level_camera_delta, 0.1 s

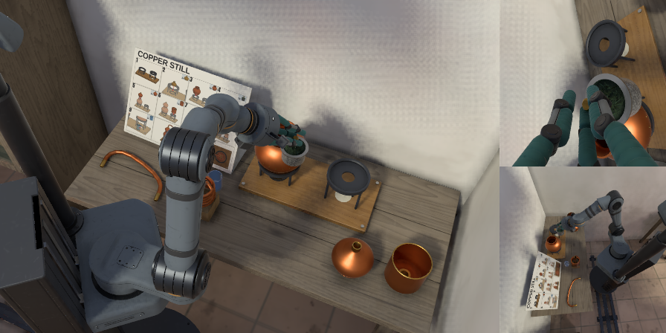R 138 1077 897, 66 67 34, 9 38 -92, 19. Base. Camera 2121, 1 80 59, 100 -1 0

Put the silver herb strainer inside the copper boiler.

R489481546500491500493
